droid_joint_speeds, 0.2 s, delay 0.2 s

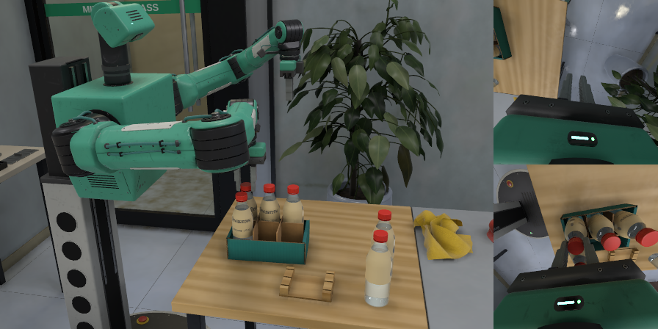R joints 100 20 -95 121 -83 85 7, 403 -1 955, 1 -1 -100, 100 7 1, 30. L joints 100 70 -71 114 106 -115 49, 464 384 1120, 0 0 -100, -2 100 0, 15. Torso joints 576. Base. Camera 724 -1222 1493, -23 91 -35, 97 24 -4

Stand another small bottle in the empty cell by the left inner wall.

[0.02, 0.00, 0.02, 0.00, 0.03, 0.02, 0.00, 0.60, 0.00, 0.00, 0.00, 0.00, 0.00, 0.00, 0.00, 0.87, 0.000, 0.000, 0.000, 0.00]
